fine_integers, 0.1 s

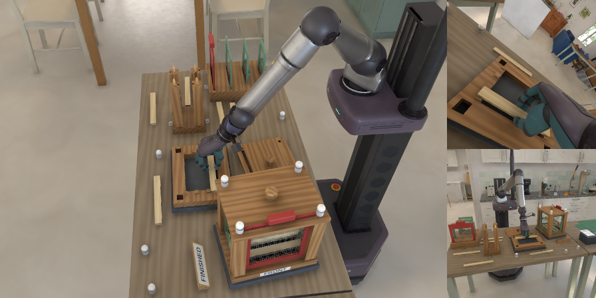R 592 161 880, -6 1 -100, 100 -3 -6, 16, tips 14 30 124, 24 60 124, 5 60 124, -10 43 56, -22 42 51. Base. Camera 643 1077 1915, -7 -69 -72, -99 10 0
59164,16060,88025,-22158,-21582,562,1563,1432,2952,12398,2367,5983,12447,478,6047,12392,-1027,4307,5618,-2185,4186,5054,0,0,0

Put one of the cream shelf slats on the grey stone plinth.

59039,16132,88135,-22451,-21878,-9,119,1877,6422,10884,2021,4265,11809,578,4642,11793,-1061,4255,5586,-2146,4185,5046,1,-6,-1
